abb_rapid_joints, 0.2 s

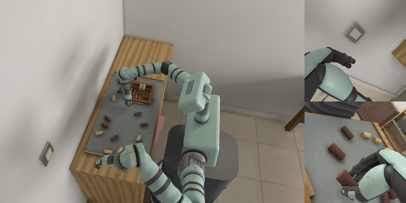R joints 57 61 -42 88 142 -107 -47, 485 -245 70, 2 -4 -100, -41 91 -5, 17, tips 13 23 105, 18 54 105, 4 52 106. L joints 29 125 18 103 147 -98 59, 405 355 454, 0 0 -100, -100 0 0, 81, tips 13 10 103, 18 -89 104, 3 -90 105. Torso joints 205. Base. Camera 242 696 1367, 6 -60 -80, -98 -18 7
T_ROB_R: MoveAbsJ [56.9,60.6,-41.7,87.8,141.6,-106.8,-46.5], vmax, fine, tool0;
T_ROB_R: g_MoveTo 17.3;
T_ROB_R: Set_thumb [13.2,23.3,104.6];
T_ROB_R: Set_index [17.9,54.0,105.1];
T_ROB_R: Set_middle [3.5,52.4,105.9];
T_ROB_L: MoveAbsJ [29.4,124.6,18.3,102.8,146.8,-98.0,59.0], vmax, fine, tool0;
T_ROB_L: g_MoveTo 80.6;
T_ROB_L: Set_thumb [12.7,10.4,103.3];
T_ROB_L: Set_index [17.8,-89.1,104.3];
T_ROB_L: Set_middle [3.4,-89.5,105.2];
Set_torso [205.2];
Set_base [0.0,0.0,0.0];

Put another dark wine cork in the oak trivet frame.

T_ROB_R: MoveAbsJ [51.0,70.4,-38.7,96.6,138.4,-102.4,-44.0], vmax, fine, tool0;
T_ROB_R: g_MoveTo 2.7;
T_ROB_R: Set_thumb [13.7,32.7,102.6];
T_ROB_R: Set_index [17.5,49.0,103.9];
T_ROB_R: Set_middle [3.7,47.2,104.0];
T_ROB_L: MoveAbsJ [29.5,124.6,18.3,102.9,146.8,-98.1,59.0], vmax, fine, tool0;
Set_base [0.0,0.1,0.0];
